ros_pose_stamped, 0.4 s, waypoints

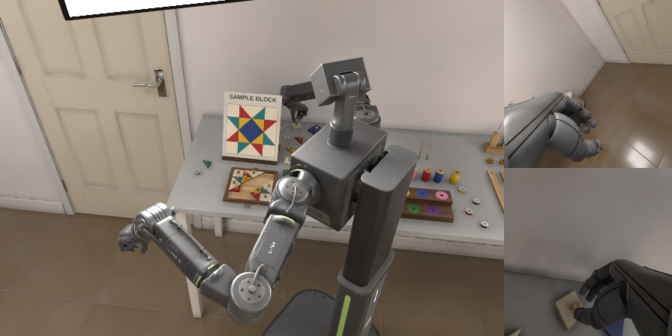R 536 -534 46, 0 0 -100, -8 -100 0, 17, tips 13 25 105, 20 54 105, 5 54 105, -8 34 55, -18 33 50. L 360 519 248, 1 0 -100, -98 -21 -1, 17, tips 13 -25 104, 20 -54 105, 5 -54 105, -8 -33 56, -18 -33 50. Base. Camera -379 920 1200, 48 -59 -65, -78 -63 -1
right_pose: {position: {x: 0.5363, y: -0.5343, z: 0.0458}, orientation: {x: -0.999, y: 0.038, z: -0.001, w: 0.001}}
right_gripper: {position: 0.0167}
right_thumb: {thumb_x: 0.0128, thumb_y: 0.0245, thumb_z: 0.1047}
right_index: {index_x: 0.0198, index_y: 0.0540, index_z: 0.1049}
right_middle: {middle_x: 0.0052, middle_y: 0.0535, middle_z: 0.1050}
right_ring: {ring_x: -0.0082, ring_y: 0.0337, ring_z: 0.0551}
right_little: {little_x: -0.0183, little_y: 0.0328, little_z: 0.0497}
left_pose: {position: {x: 0.3600, y: 0.5193, z: 0.2477}, orientation: {x: -0.777, y: 0.629, z: -0.002, w: 0.002}}
left_gripper: {position: 0.0169}
left_thumb: {thumb_x: 0.0129, thumb_y: -0.0246, thumb_z: 0.1045}
left_index: {index_x: 0.0195, index_y: -0.0540, index_z: 0.1054}
left_middle: {middle_x: 0.0052, middle_y: -0.0543, middle_z: 0.1053}
left_ring: {ring_x: -0.0084, ring_y: -0.0333, ring_z: 0.0558}
left_little: {little_x: -0.0181, little_y: -0.0327, little_z: 0.0500}
base: {forward: 0.0000, left: 0.0000, turn_left: 0.000}

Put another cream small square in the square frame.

right_pose: {position: {x: 0.5367, y: -0.5339, z: 0.0210}, orientation: {x: -0.999, y: 0.039, z: 0.000, w: 0.002}}
right_gripper: {position: 0.0169}
right_thumb: {thumb_x: 0.0128, thumb_y: 0.0245, thumb_z: 0.1046}
right_index: {index_x: 0.0198, index_y: 0.0542, index_z: 0.1050}
right_middle: {middle_x: 0.0052, middle_y: 0.0542, middle_z: 0.1052}
right_ring: {ring_x: -0.0082, ring_y: 0.0332, ring_z: 0.0552}
right_little: {little_x: -0.0181, little_y: 0.0322, little_z: 0.0498}
left_pose: {position: {x: 0.3603, y: 0.5192, z: 0.2477}, orientation: {x: -0.777, y: 0.629, z: -0.002, w: 0.002}}
left_thumb: {thumb_x: 0.0127, thumb_y: -0.0241, thumb_z: 0.1045}
left_index: {index_x: 0.0195, index_y: -0.0546, index_z: 0.1055}
left_ring: {ring_x: -0.0085, ring_y: -0.0333, ring_z: 0.0558}
left_little: {little_x: -0.0177, little_y: -0.0332, little_z: 0.0497}
base: {forward: 0.0000, left: -0.0002, turn_left: 0.000}
